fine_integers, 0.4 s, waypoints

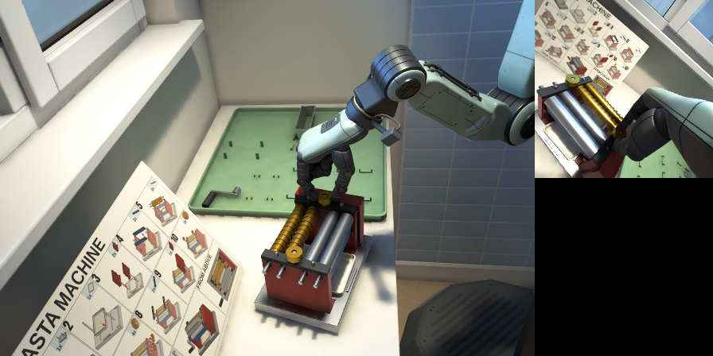R 197 472 154, 0 0 -100, 70 72 0, 9, tips 19 36 149, 21 75 150, 8 54 76, -14 52 68. Base. Camera -366 913 720, 70 -40 -59, -56 -82 -11
19666,47200,15363,11821,29074,5,925,1888,3624,14860,2114,7523,14952,824,5395,7583,-1355,5220,6754,0,0,0

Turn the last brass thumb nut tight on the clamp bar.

19675,47195,15356,11819,29099,-21,0,2875,6022,14055,2385,5585,14268,818,5327,7649,-1354,5229,6756,0,0,5
